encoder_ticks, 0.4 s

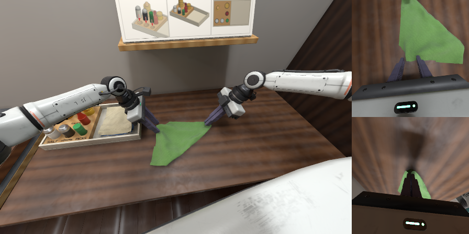R joints 91 72 -110 102 110 -52 117, 455 -292 831, 14 45 -88, -98 17 -7, 2. L joints 79 12 -92 67 -79 65 -50, 517 -54 826, -8 -41 -91, -98 17 0, 42. Torso joints 336. Base. Head -19 49. Camera 144 -25 1303, 62 -21 -75, -32 -95 0
3088,2872,793,3203,3304,1451,3381,2,2951,2185,1004,2809,1148,2792,1481,42,336,0,0,2048,1834,2602

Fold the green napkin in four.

3088,2871,793,3203,3304,1451,3381,0,2958,2192,1003,2841,1144,2790,1508,37,336,0,0,2048,1835,2602
